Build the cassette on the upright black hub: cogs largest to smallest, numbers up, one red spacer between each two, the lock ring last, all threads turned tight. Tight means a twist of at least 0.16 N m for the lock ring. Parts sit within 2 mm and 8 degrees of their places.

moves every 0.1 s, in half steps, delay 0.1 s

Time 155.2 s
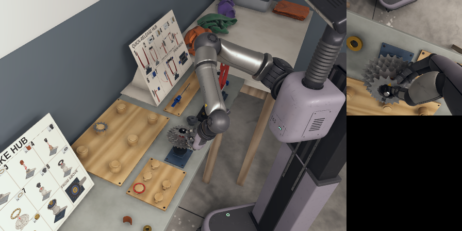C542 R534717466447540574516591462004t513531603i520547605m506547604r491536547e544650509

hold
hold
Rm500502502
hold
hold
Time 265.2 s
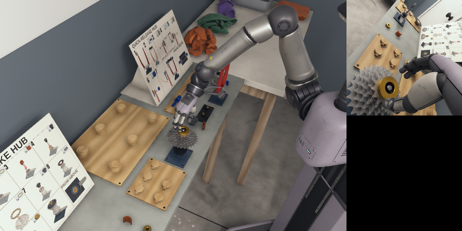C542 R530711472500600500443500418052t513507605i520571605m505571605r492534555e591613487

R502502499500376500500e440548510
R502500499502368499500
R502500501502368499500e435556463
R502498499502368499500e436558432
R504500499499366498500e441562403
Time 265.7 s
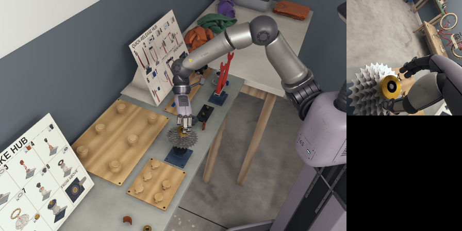C542 R530711473499600501534501406052t513507605i520571605m505572605r492534555e578624484

R503498497499368498500e452562397
R503498495499386498500e469556405
R503498495499408498500
R503498497500436500500e493526450
R504498499500458500500e497518463
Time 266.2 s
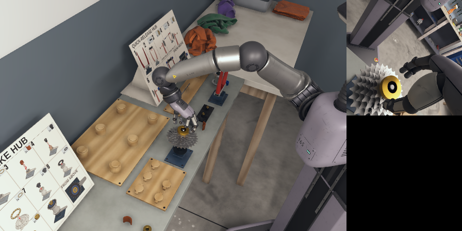C542 R530711472500600500591500459052t513507605i520571605m505572605r492534555e571634466

R502498499500478500500
R501498498500490500500
hold
hold
R504504499
R504510499
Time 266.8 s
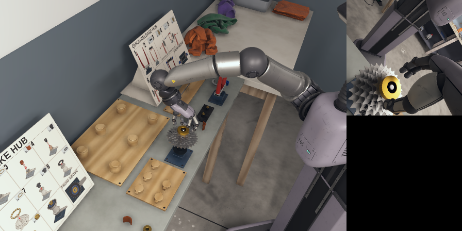C542 R530711472500600500595500468052t513507605i520571605m505572605r492534555e571636463

R504518499
R502520499
R502518499
R501512498
R503506497
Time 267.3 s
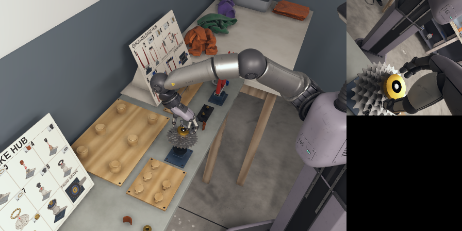C542 R530715473500600500595500468052t513507605i520571605m505572605r492534555e570638463

hold
R502500499
R502500499
hold
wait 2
Rt500504500i500496500m500496500
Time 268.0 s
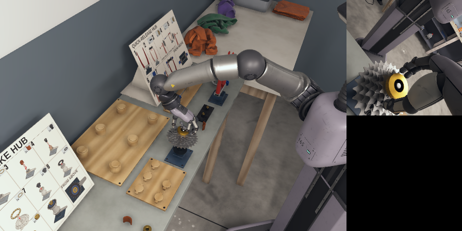C542 R530716472500600500595500468052t513507605i520571605m505572605r492534555e570638463

Rt500511500i500489500m500489500
Rt500505500i500498500m500498500
Rt500501500i500498500m500498500
Rt500501500i500498500m500499500
Rt500509499i500493499m500494499r500500499
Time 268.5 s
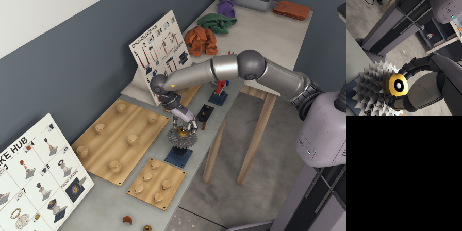C542 R530716472500600500595500468040t513513605i520565606m505566605r492534555e570638463

Rt501517497i499490499m500491498r500500497
Rt501520495i499490498m500490497
hold
Rt501520495i499488497m500489497r500500498
Ri499488498r500500498
Rr500500498
hold
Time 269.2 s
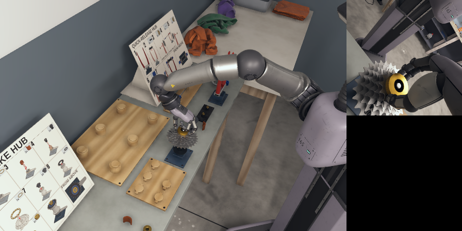C542 R530716472500600500595500468035t513515604i521562605m505563605r492534550e570638463

Rt501516497i498491498m500492498r500500498
hold
Rt501515497r500501498
R502498499501502502500i499492498
R501498498500514500500
R501498498500526500500
R502496499498536501500t501517496i499491498r500501499
R502496499498542501500
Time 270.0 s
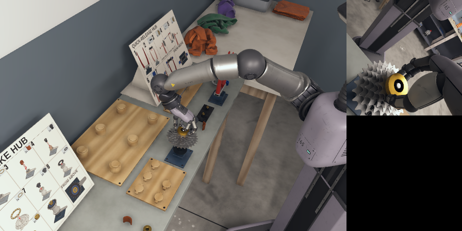C542 R530716472500600500591500459035t513515604i520563605m505563605r492535548e570637464

R501496498500542500500t502518496i499490498m500491498r500501499
R501496498500538500500
R501496498501526502500t503519496m499490498
hold
hold
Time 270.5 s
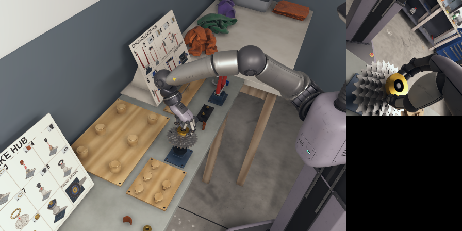C542 R530716472500600500578500437035t513515604i521562605m505563605r492536547e571636466

Rt502518496m500491497
R501498498500500500500
Rt502516497i498491499
Re499490525
Re500482548
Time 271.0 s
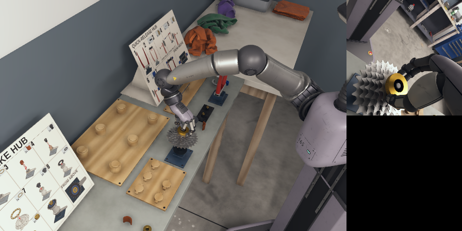C542 R530716472500600500577500436035t514515605i520562605m505563605r492536547e570635466

Re501480566
Rt501516497m500493498e503484572
R500496500500508500500t500515497i499492498e504488568
R500496500500528500500e508486554
R499496498500554500500
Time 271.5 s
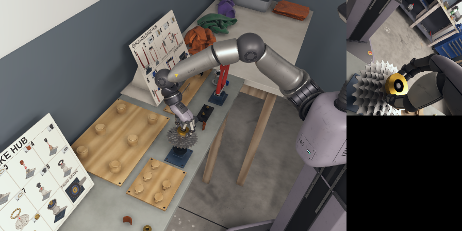C542 R530716472500600500574500433035t513515604i520563605m505563605r492536547e571632480

R501498498500590500500t501516497i498490498m500491498
R501496498500616500500t502517496e541452525
R501496498500632500500
R499496498500638500500t501518496
R499496498500638500500e561444507
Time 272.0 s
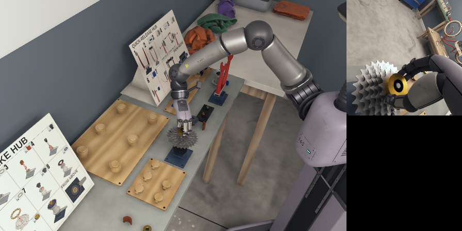C542 R530716472500600500502500400035t514515604i520562605m505562605r492536547e579622485

R499496498500638500500t500518496
R499496498500638500500
R498496499500632500500e556460506
R499496498500616500500t500517497i499492499m500493498e544470501
R502498499500600500500
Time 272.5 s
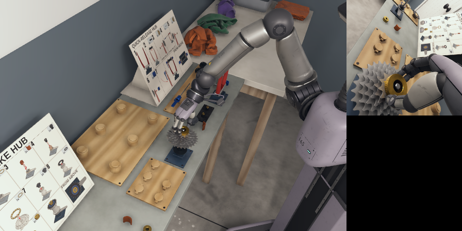C542 R530716472500600499418499443035t513514604i520561605m505562605r492536547e591613486

R502498499502592499500e523488389
R502498499502604499500t501516497m500494498
R499498498502616499500t501515497
R502498499500602500500t501514497i499493498
R502498499499574502500
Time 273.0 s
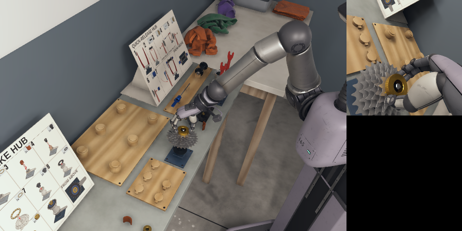C542 R530716472501600500401501516035t512514604i520562606m505563605r492536547e597614457

R502498499499540502500t502514498
Rt502516497i499492499m500492498
Rt502520496i499490498m500491497
hold
Rt502519496i499491498
Rt502514498i499493499m500494499
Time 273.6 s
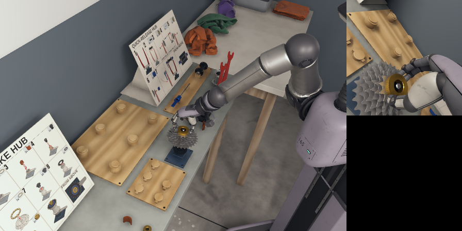C542 R530716472500600500406500533035t512514605i520562605m505563605r492536547e598616451

Rt501505500i499498500m500498500
R502496499500496500500t500499500i500501500m500501500
R500498500500494500500t500498500i500502500m500502500
R500498500502488499500t500497500i500503500m500503500
R502498499502472499500t500496500i500504500m500504500
R502498499500450500500t500495500i500506500m500505500r500499504
R502498499499418498500t500497500r500498505e475476612
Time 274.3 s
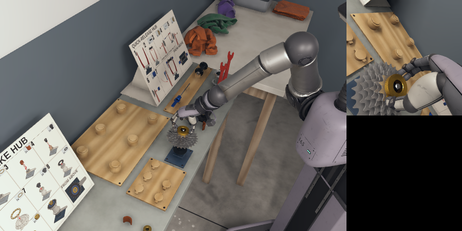C542 R530716472500600501403500523044t512510605i520567606m505567606r492536547e597614456

R500500500499396498500r500498506
R502500499499400498500m500501500r500499505
R502500499498418501500t501500500e488508688
R500496500499436502500r500500502e494516625
R499496498501444502500
